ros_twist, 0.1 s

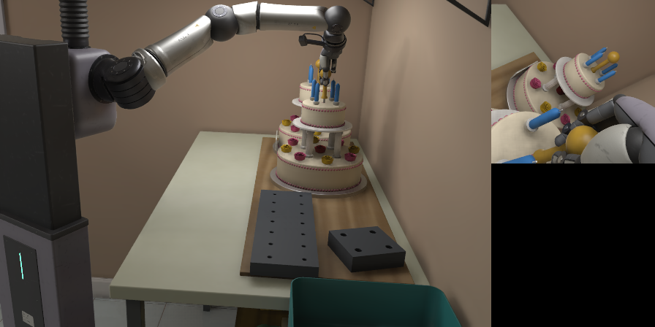R 531 -456 308, 3 -1 -100, 88 48 2, 4, tips 12 29 104, 19 44 104, 5 47 104, -9 36 47. Base. Camera -800 -1043 547, 80 51 -32, 54 -84 3

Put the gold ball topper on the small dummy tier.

twist: {linear: {x: 0.001, y: -0.002, z: -0.017}, angular: {x: 0.00, y: 0.00, z: 0.00}}
gripper: {position: 0.000}
thumb: {thumb_x: 0.000, thumb_y: 0.000, thumb_z: 0.000}
index: {index_x: 0.000, index_y: 0.000, index_z: 0.000}
middle: {middle_x: 0.000, middle_y: 0.000, middle_z: 0.000}
ring: {ring_x: 0.000, ring_y: 0.000, ring_z: 0.000}
cmd_vel: {linear: {x: 0.000, y: 0.000}, angular: {z: 0.00}}
